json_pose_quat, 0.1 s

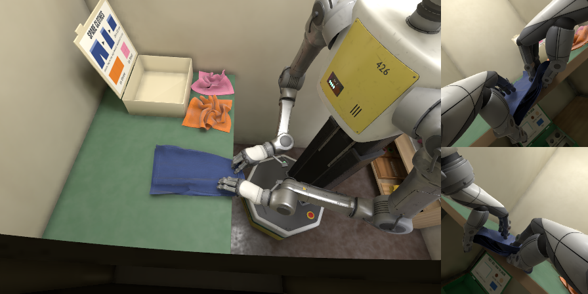R 403 -28 797, 68 4 -73, 73 5 68, 0, tips 17 39 135, 26 54 136, 2 53 137, -11 50 131. L 448 38 777, 49 -37 -79, -63 47 -61, 92, tips 10 2 134, 25 -105 136, 7 -107 135, -11 -108 132. Base. Camera 609 308 1654, -17 -47 -87, -96 29 3
{"right": {"position": [0.403, -0.028, 0.797], "rotation": [0.250, 0.637, 0.680, 0.265], "gripper": 0.000, "thumb": [0.017, 0.039, 0.135], "index": [0.026, 0.054, 0.136], "middle": [0.002, 0.053, 0.137], "ring": [-0.011, 0.050, 0.131]}, "left": {"position": [0.448, 0.038, 0.777], "rotation": [0.145, -0.422, 0.846, -0.290], "gripper": 0.092, "thumb": [0.010, 0.002, 0.134], "index": [0.025, -0.105, 0.136], "middle": [0.007, -0.107, 0.135], "ring": [-0.011, -0.108, 0.132]}, "base": [0.000, 0.000, 0.000]}

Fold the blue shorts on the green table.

{"right": {"thumb": [0.021, 0.074, 0.119], "index": [0.019, 0.034, 0.126], "middle": [0.006, 0.041, 0.130], "ring": [-0.011, 0.051, 0.132]}, "left": {"position": [0.447, 0.039, 0.780], "gripper": 0.084, "thumb": [0.011, -0.003, 0.134], "index": [0.025, -0.103, 0.135], "middle": [0.007, -0.102, 0.135], "ring": [-0.011, -0.105, 0.132]}}
